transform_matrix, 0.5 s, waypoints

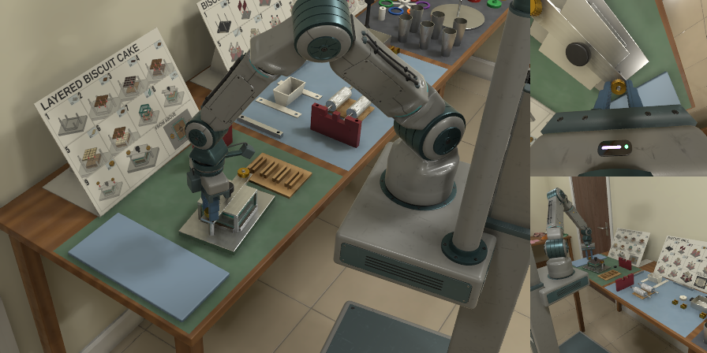R 459 216 887, 0 1 -100, -78 63 0, 26. Base. Camera -145 1244 1982, 32 -70 -64, -91 -42 1
matrix: -0.632 -0.775 0.003 0.459 -0.775 0.632 0.008 0.216 -0.008 0.003 -1.000 0.887; gripper: 0.026
base: 0.000 0.000 0.000

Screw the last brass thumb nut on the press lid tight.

matrix: -0.631 -0.776 0.001 0.459 -0.776 0.631 0.004 0.215 -0.004 0.001 -1.000 0.886; gripper: 0.037
